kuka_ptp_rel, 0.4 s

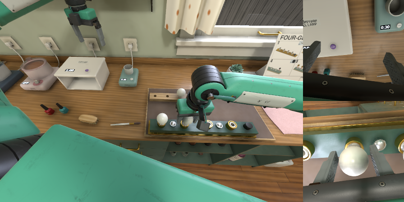R joints 87 26 -84 129 -90 96 -100, 380 -40 953, 1 0 -100, -39 92 0, 55. L joints 127 66 -110 93 105 -102 26, 555 468 1119, 0 0 -100, 0 -100 0, 110. Torso joints 583. Base. Camera 126 26 1366, 58 20 -79, 32 -95 0

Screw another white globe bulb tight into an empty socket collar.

R: PTP_REL {A1 0.01, A2 -0.13, A3 0.05, A4 -0.04, A5 0.05, A6 0.03, A7 -0.78}
R: GRIP(37.4)
